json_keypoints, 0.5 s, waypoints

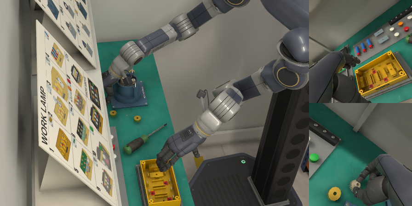R 583 -166 809, 1 4 -100, 100 -10 0, 3, tips 15 34 124, 16 59 125, 7 44 67, -10 41 60, -22 40 54. L 426 247 939, 0 0 -100, -100 0 0, 96, tips 15 12 123, 21 -106 124, 4 -106 125, -13 -107 122, -28 -104 102. Base. Camera 794 1168 2146, -21 -68 -70, -96 27 3
{"right": {"points": [581.7, -170.7, 928.6, 571.3, -164.9, 808.6, 594.0, -167.1, 808.7], "thumb": [15.1, 33.8, 123.8], "index": [15.7, 59.0, 125.0], "middle": [6.9, 44.1, 67.1], "ring": [-10.3, 41.2, 60.2], "little": [-21.7, 39.8, 54.5]}, "left": {"points": [425.8, 247.6, 1059.1, 367.7, 247.3, 939.2, 483.7, 247.3, 939.1], "thumb": [15.1, 12.0, 123.1], "index": [21.1, -105.7, 124.2], "middle": [4.0, -106.2, 125.3], "ring": [-12.5, -106.9, 121.5], "little": [-28.1, -104.4, 102.2]}, "base": [0.0, 0.0, 0.000]}

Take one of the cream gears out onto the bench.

{"right": {"points": [581.5, -170.5, 922.3, 572.3, -164.3, 802.4, 592.2, -166.3, 802.4], "thumb": [15.3, 37.0, 122.9], "index": [16.1, 55.6, 124.1], "middle": [6.8, 44.6, 66.8], "ring": [-10.4, 41.3, 59.8], "little": [-20.8, 40.6, 53.9]}, "left": {"points": [425.7, 247.4, 1059.1, 367.6, 247.1, 939.1, 483.6, 247.1, 939.0]}, "base": [0.1, 0.0, 0.000]}
